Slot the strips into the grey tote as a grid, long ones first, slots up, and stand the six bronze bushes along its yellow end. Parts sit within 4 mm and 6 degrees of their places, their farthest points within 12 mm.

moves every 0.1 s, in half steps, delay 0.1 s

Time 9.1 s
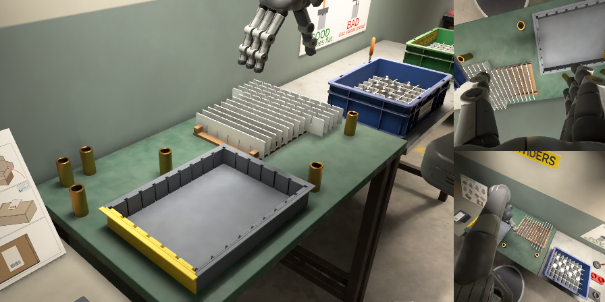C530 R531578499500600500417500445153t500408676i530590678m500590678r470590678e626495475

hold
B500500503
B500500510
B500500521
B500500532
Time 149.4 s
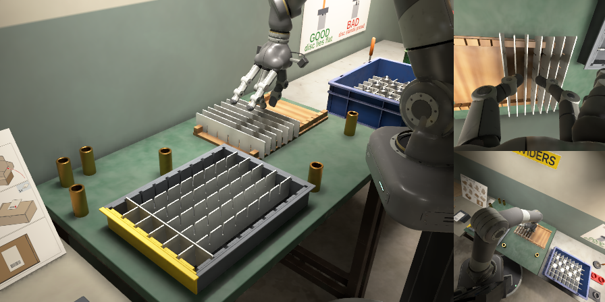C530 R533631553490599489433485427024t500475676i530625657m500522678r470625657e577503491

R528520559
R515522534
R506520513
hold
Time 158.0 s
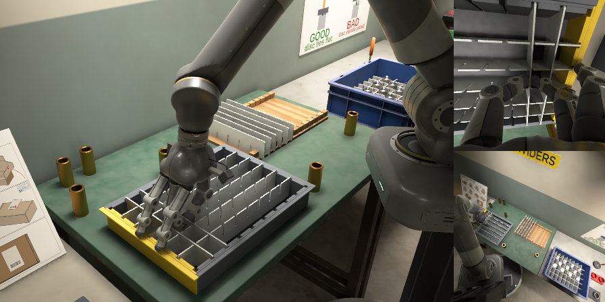C530 R478646430490599490434486426000t500488675i530595676m500511678r470594677e551505451

R502470501t500496499m500503499
R503448508t500489500i500514493m500510500r500515492
R508434518t500490501i500520489r500522487
R520442547i500522486r500522486
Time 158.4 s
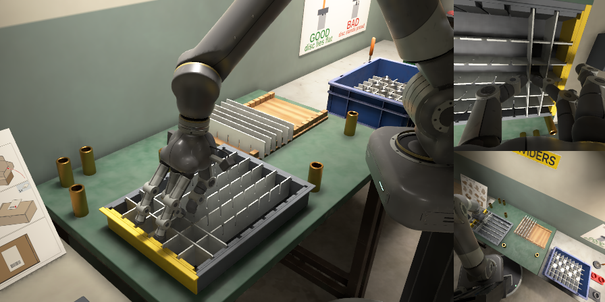C530 R479636432490599490434486426016t500480675i530606671m500519677r470606671e558501451

R532460575t500496501i500516489r500516489
R538480593i500511491m500502501r500510492
R541494598i500507494r500506495
R540500600
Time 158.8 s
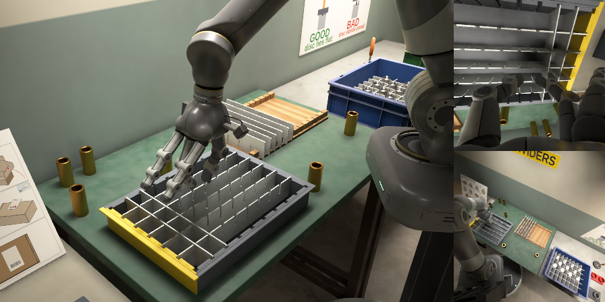C530 R487630451490599490434486426023t500476676i530621661m500522678r470622659e568497457

R540500600t500499500i500505496r500502498
R542500601
R542500599r500501499
R542500599i500501499
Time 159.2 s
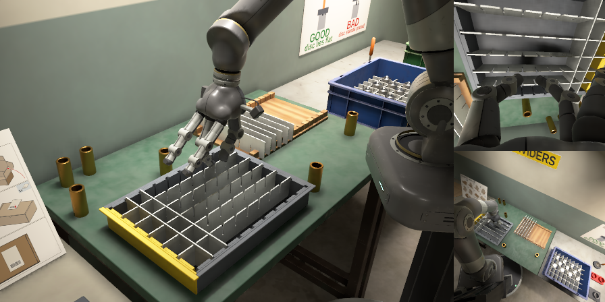C530 R496630473490599490434486426024t500476676i530625657m500523678r470624657e574495462

R542500601
R541500598
R540500600
R540500600
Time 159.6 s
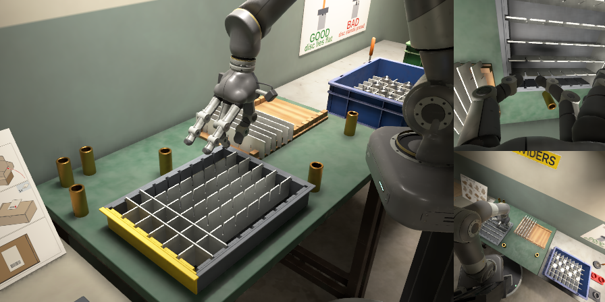C530 R505630495490599490434486426024t500475676i530625657m500523678r470624657e577495468

R542500599
R542500599
R542500599
R542500601
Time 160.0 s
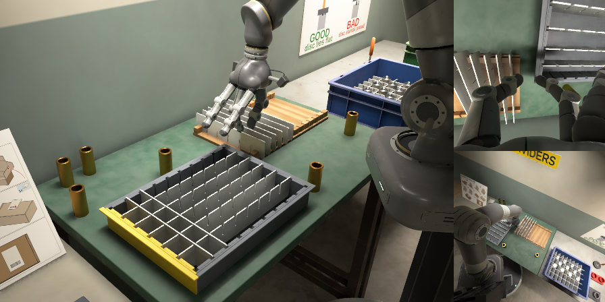C530 R515630517490599490434486426024t500475676i530625657m500523678r470624657e578497475

R540502600
R540500600
R541500598
R541502596
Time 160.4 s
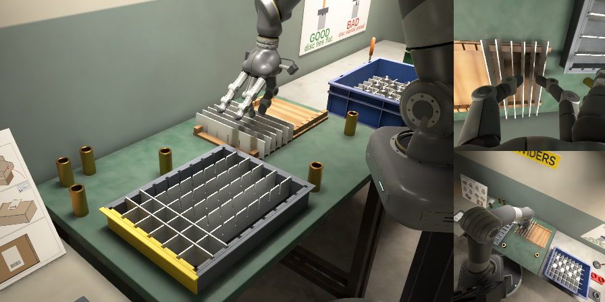C530 R524630539490599490434486426024t500475676i530625657m500523678r470624657e578500485

R539506591
R532514575
R523520556
R513522533
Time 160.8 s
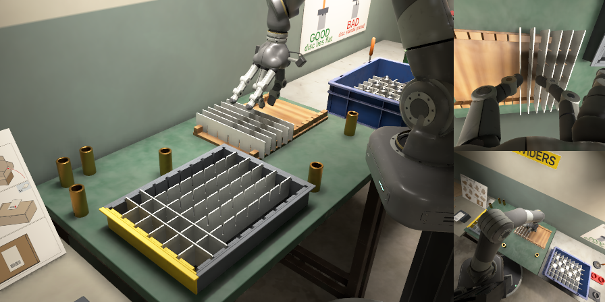C530 R531633556490599489434486426024t500475676i530625657m500523678r470624657e578505495

R506518513
R501510503
R500502500
hold
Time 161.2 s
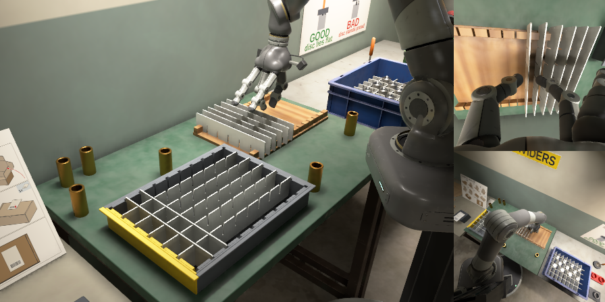C530 R532636558490599490434486426024t500475676i530625657m500523678r470624657e577506497

hold
R490514504t500504500m500494500
R480528512
R482534512t500504501m500494500e475524520
R492532510500500500500t500504500m500494499
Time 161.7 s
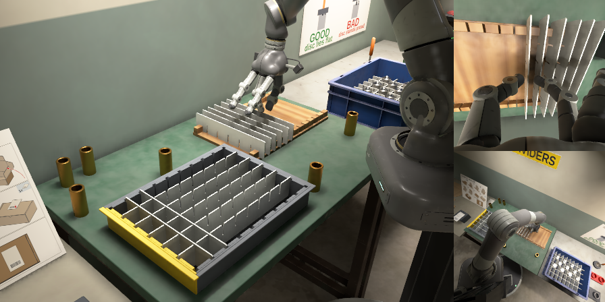C530 R529641559491599490434486426016t500479676i530625657m500518678r470624657e574510500

R499524504t500505500m500494500
R501516503t500505500m500495500
R500508500t500505500m500495500
R498502499t500505500m500495500
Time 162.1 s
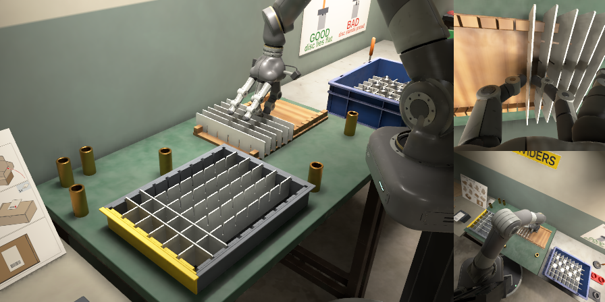C530 R529645560491599490434486427005t500484676i530625657m500511678r470624657e572512502

Rt500505500m500495500
R498500499t500505500
Rt500504498i500499501m500493496r500499501
Rt500512494i500495504m500479489r500494505
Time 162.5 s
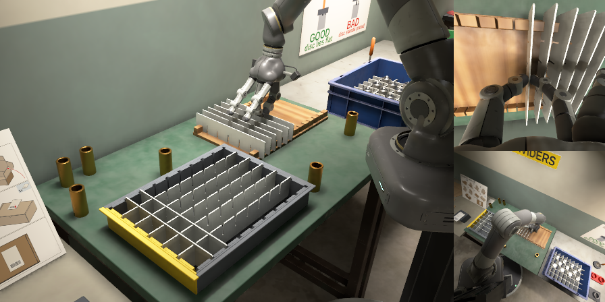C530 R528645560491599490434486426000t500487676i530625657m500509679r470624657e572512502

Rt500519489i500493506m500468480r500493506
R501498498t500521488i500493506m500466479r500492506
R501486498t500521489i500492506r500492506
R500470500i500492506r500492506
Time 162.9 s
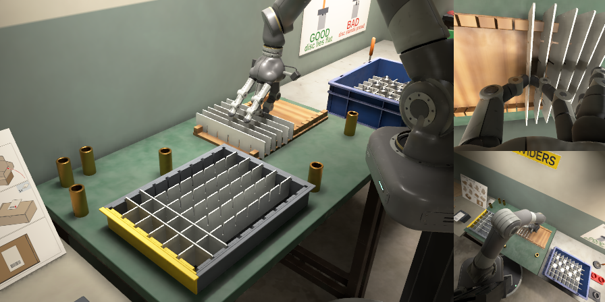C530 R528644560491599490434486426000t500489675i530617664m500508677r470616664e573511501

R500446500i500492506r500492505
R500428496i500492505r500492505
R493424480i500492505r500492505
R486436460r500492505
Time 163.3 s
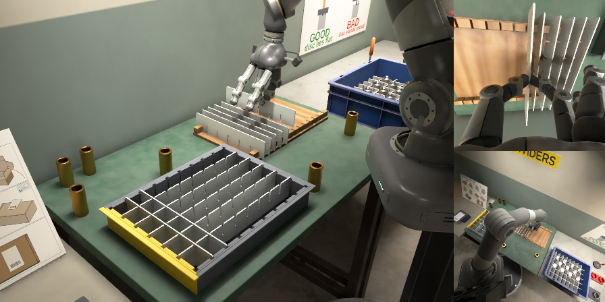C530 R528630558490599490434486426000t500489675i530606671m500508677r470606670e576505494

R475460432i500494503r500492505
R467482409i500495503r500493504
R463494399
R464498397498500499500i500496502
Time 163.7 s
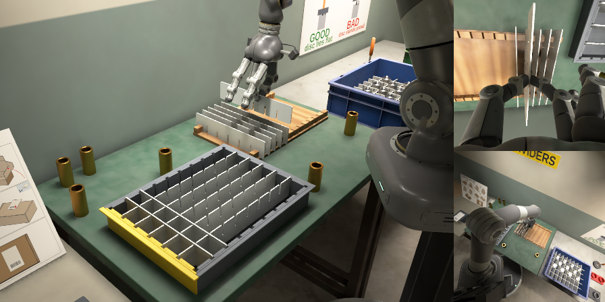C530 R521624540490599490434486426000t500489675i530601674m500508677r470598675e578499483

R465500398
R465500400498500499500
R464500397
R464500397i500498500r500499500
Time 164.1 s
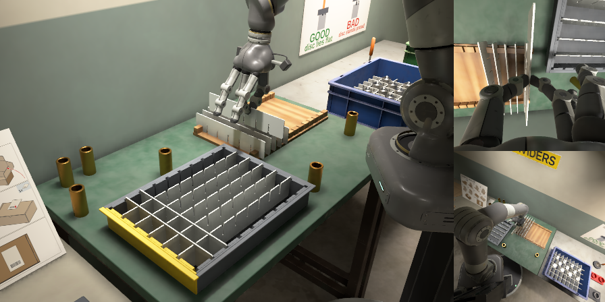C530 R513624517491599490433486427000t500489675i530598675m500508677r470597676e579496473

R464498397
R463498399i500498501r500499500
R463500399498500499500
R465500400
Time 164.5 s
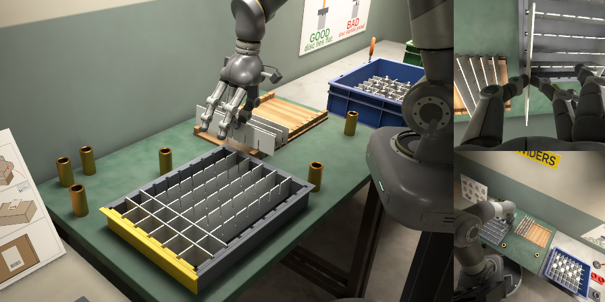C530 R505624495491599490433487427000t500489675i530596676m500508677r470596676e579494465

R464500397
R464498397
R464500397
R465500400
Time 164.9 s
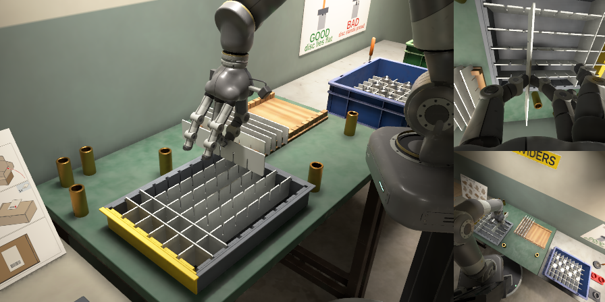C530 R497624472492599490433487427000t500489675i530595676m500508677r470595676e577494460

R465500398
R465500400
R464500402
R466502407
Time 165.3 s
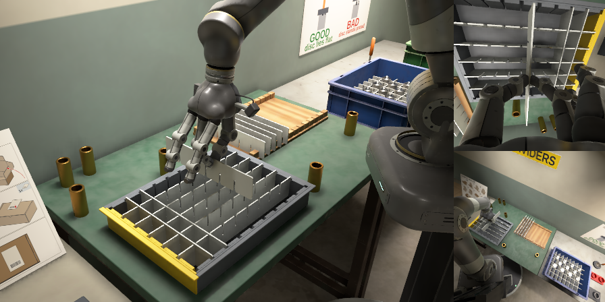C530 R489624450492599490433487427000t500489675i530595676m500508677r470595676e573495456

R474514425
R482526448
R491530475
R497522492
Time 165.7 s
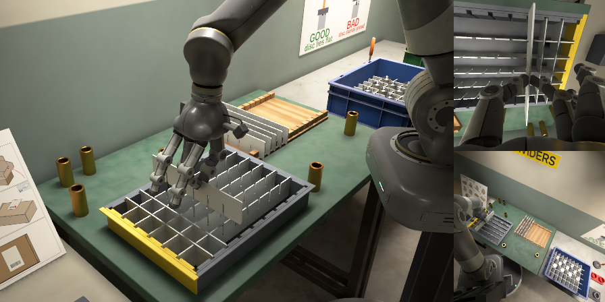C530 R485629438492599489433487427000t500489675i530595676m500508677r470596676e566497453

R500510500
R500502500
hold
hold
hold
